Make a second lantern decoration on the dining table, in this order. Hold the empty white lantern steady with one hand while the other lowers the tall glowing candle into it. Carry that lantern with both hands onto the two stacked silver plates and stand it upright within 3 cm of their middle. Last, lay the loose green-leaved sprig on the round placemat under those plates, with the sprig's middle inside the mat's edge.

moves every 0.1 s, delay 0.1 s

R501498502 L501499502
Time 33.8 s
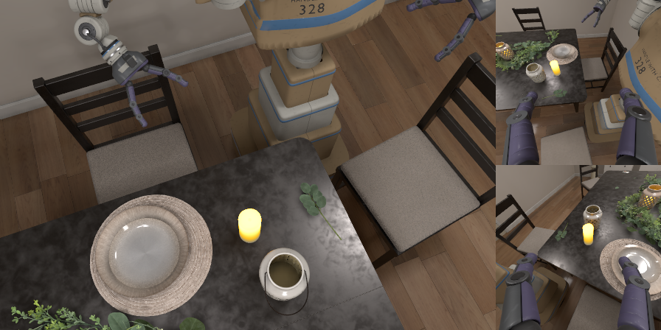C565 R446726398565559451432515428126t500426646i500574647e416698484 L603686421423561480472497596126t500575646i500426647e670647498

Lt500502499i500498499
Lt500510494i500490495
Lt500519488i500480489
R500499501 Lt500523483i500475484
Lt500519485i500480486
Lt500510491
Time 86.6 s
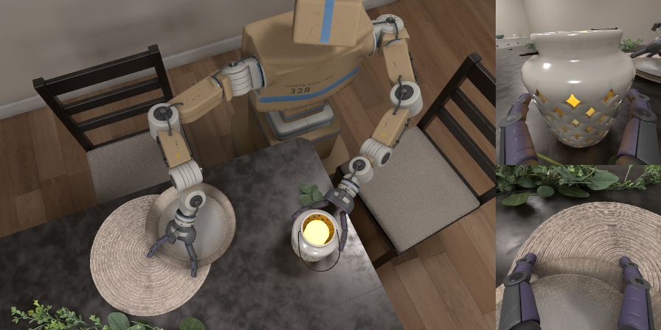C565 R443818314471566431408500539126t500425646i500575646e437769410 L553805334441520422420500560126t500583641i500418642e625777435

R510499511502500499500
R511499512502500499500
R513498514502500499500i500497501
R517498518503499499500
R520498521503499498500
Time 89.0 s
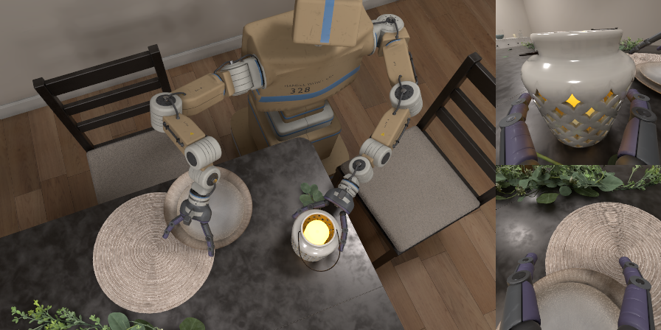C565 R456803325476573436406500535126t500426647i500574646e441756411 L553805334441520422420500560126t500583641i500418642e625777435

hold
hold
R482499498t500511500i500487500
R462501494499501499500t500513500
R447502492498501498500t500512500i500488500
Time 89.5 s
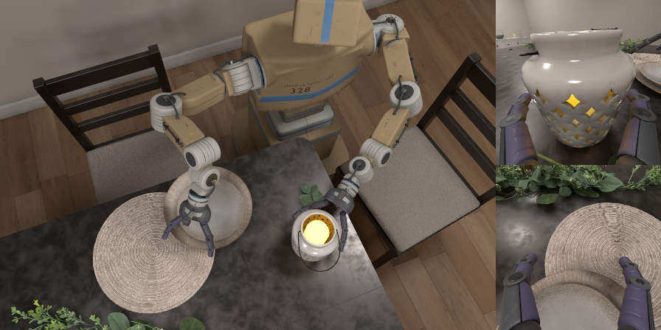C565 R451803324475573436407500536119t500432646i500567647e438759413 L553805334441520422420500560126t500583641i500418642e625777435

R446501491t500508500i500489500
R444501491497501499500t500506500i500488500
R445501491t500505500i500488500
R444501493497502499500t500505500i500489500
R443501496497502499500t500507500i500488494
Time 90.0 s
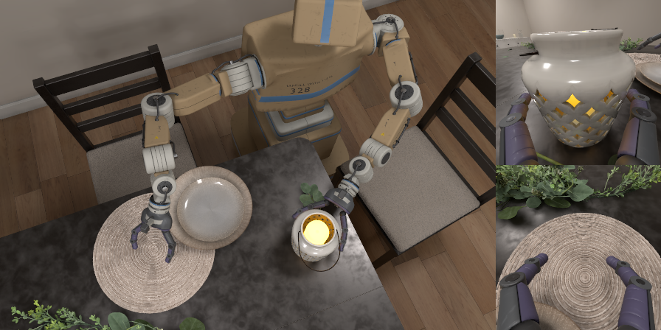C565 R423805318477572434407504537088t500445646i500550647e433766417 L553805334441520422420500560126t500583641i500418642e625777436

R443502500497503499500t500508500i500488490
R444501504496504500500t500508500i500487485
R445501510496506499500t500508496i500489488
R448503516496506499500t500508493i500490493
R453503518496506499500t500508491i500490498
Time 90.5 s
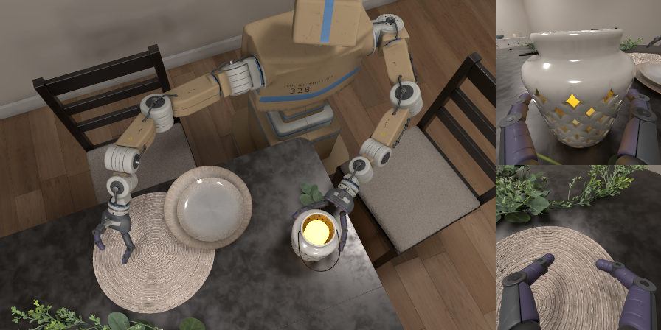C565 R393807320475569432410509543057t500457644i500530632e432768417 L553806334441520422420500560126t500583641i500418642e625777435

R461502517497506499500t500512488i500494500
R477499512t500511490i500495500
R492498506499502500500t500509493i500495499
Rt500506497
Rt500505500i500497500
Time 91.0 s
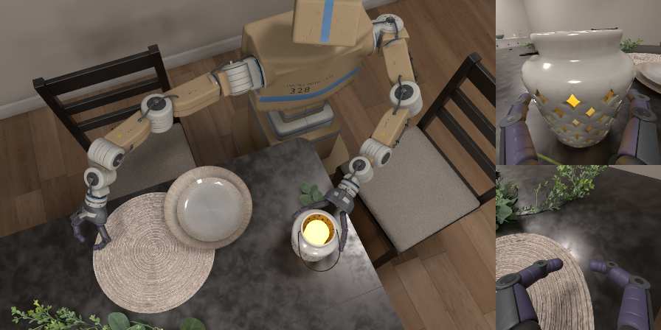C565 R379809325472567432413512548033t500472630i500521631e432767417 L553806334441520422420500560126t500583641i500418642e625777436

Rt500505500
Ri500499500
R503497503t500506497i500493496
R504497504t500500499i500498499
Rt500504498i500492496
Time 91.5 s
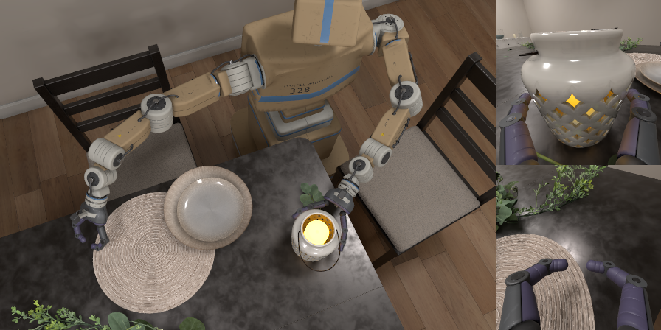C565 R380809325471567431413512548021t500479629i500516629e432768418 L553806334441520422420500560126t500583641i500418642e625777435

Rt500501502i500504502
Ri500504502
hold
R501506501
R500519498
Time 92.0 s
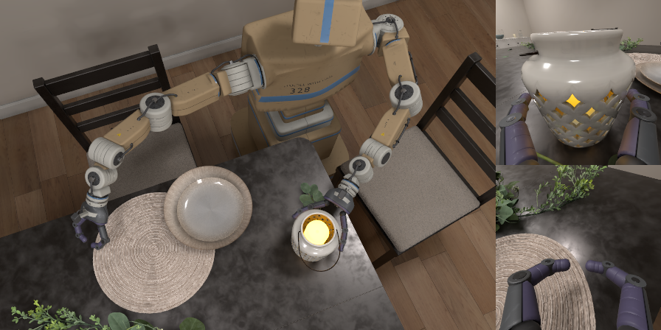C565 R380809325471567431413512548021t500480630i500519630e431768418 L553805334441520422420500560126t500583641i500418642e625777435

R499527497
R500524498
R501516499
R503511501
R505507502
